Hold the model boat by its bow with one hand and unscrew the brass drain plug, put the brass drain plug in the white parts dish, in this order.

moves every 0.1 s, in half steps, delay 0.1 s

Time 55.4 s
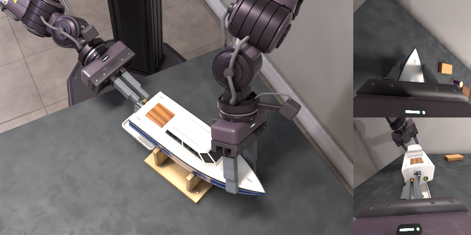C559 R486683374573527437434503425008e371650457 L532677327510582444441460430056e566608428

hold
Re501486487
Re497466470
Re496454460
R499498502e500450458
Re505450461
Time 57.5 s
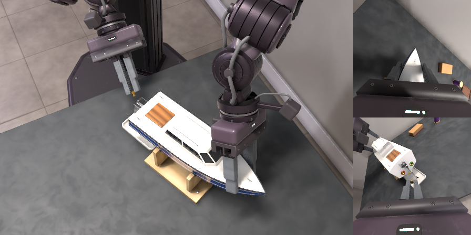C559 R480684380527564428406533494008e383650452 L532677327510582444441460430056e566608428

R504512505534542497500
R507514500527534498500
R510514495520524498500
R510510492510514499500
R509506493503504499500
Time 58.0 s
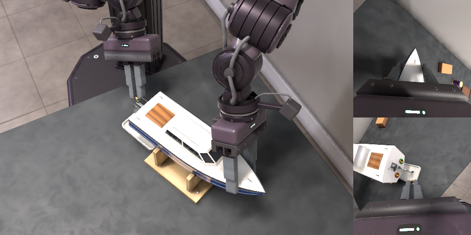C559 R483688379508581442411532533008e403656457 L532677327510582444441460430056e566608428

R505502496
hold
hold
R499500502
R501504498496498500500
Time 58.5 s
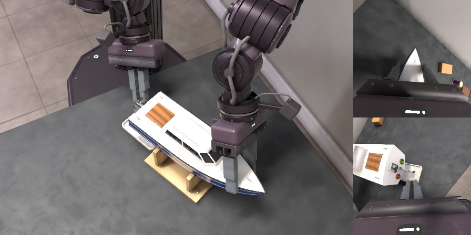C559 R484689378508582443411532533008e404656456 L532677327510582444441460430056e566608428

R503510495494498499500
R503516490494498499500
R505518487492498498500
R504516489494498499500
R504512493
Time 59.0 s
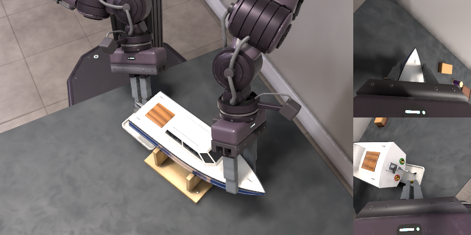C559 R485694375509578438411534530008e401653453 L532677327510582444441460430056e566608428

R502508497
R501504498
R500502500
hold
hold
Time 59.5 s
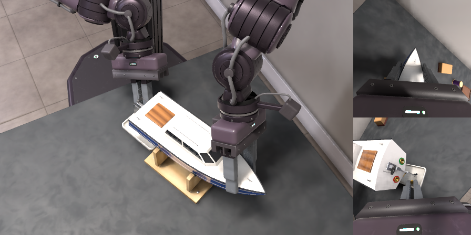C559 R485696374510578438411534529008e402653453 L532677327510582444441460430056e566608428

hold
R498498503500500500510 L499498502499500502530
R498498503500500500506
R499498502
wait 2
L498496503
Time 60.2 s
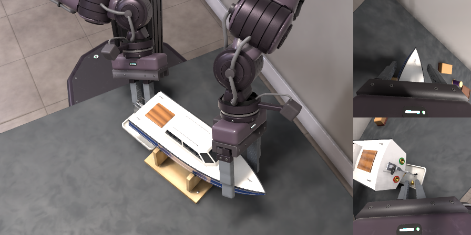C559 R486696374510578438411534529018e402653453 L532678327510582444441459430086e566608428

R497494505 L497492505
R497488510 L498488508
R495480516 L497482512
R492472521 L496476519
R488466523500492504500 L497470521
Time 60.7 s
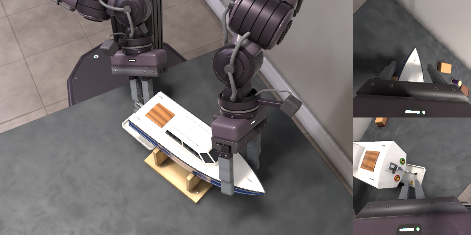C559 R485693375510578438411535529014e401653453 L531676328509582444441459430086e567607429

R485460526500482507500 L496466523
R487466522500482507500e492504502 L496472519
R491482511e496486484
Re499472471
Re501468468
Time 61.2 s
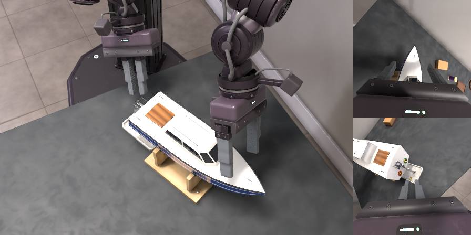C559 R482685381513578439407531520014e398654454 L531669332509582444441459430086e569606431

Re500464465
Re500460465
Re500454465
Re501448463
Re502442462
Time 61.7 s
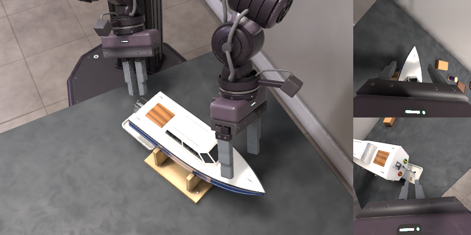C559 R482685380513578439407531520014e397641443 L531669332509582444441459430086e569605431

Re504438463
Re504434465
R500496504500498500527e506434471 L498494503
R493486512500488504500e493448480 L497482510
R485476517502478508500 L497468517
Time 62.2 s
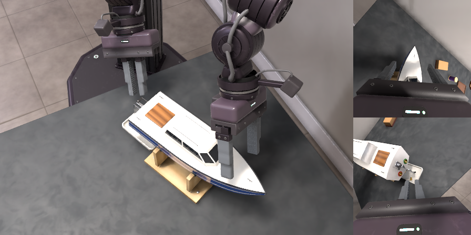C559 R482685380513578439407530519014e397627436 L531669332509582444441459430086e569606431

R483472518501472510500 L495462520
R483472518500470512500 L496462519
R484474516500472512500e472468492 L495460516
R484476516501472510500e475464495 L496460514
R486478515501476510500 L497468512
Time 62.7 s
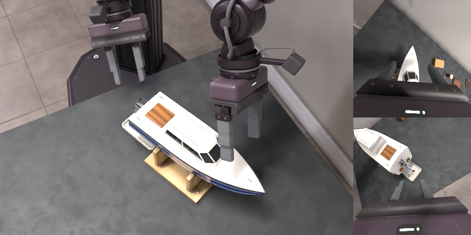C559 R478679384520580443402521496041e389619433 L530660336509582444441459430086e570604433

R490482513500480507500 L498474511
R492488509501486505500 L499480509
R494492506501492503500 L499486506
R497494505 L498492503
hold
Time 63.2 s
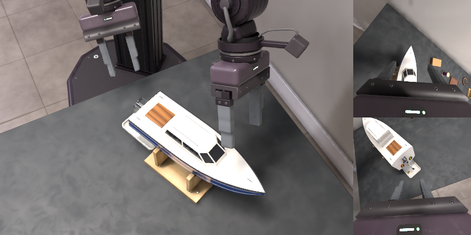C559 R476675387524582448403515479041e384614433 L530654338509582444441459430086e570603433

R499498502500500500500
hold
hold
hold
hold
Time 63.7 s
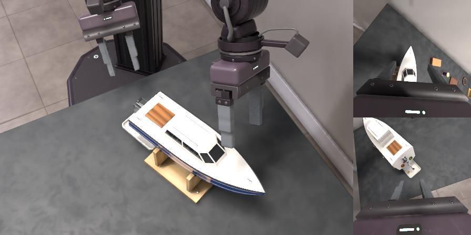C559 R476674387524582448403515479041e385614433 L530654338509582444441459430086e570603433

hold
hold
hold
hold
hold
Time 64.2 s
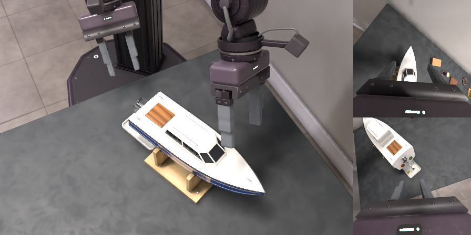C559 R476674387524582448403515479041e385614433 L530654338509582444441459430086e570603433

done
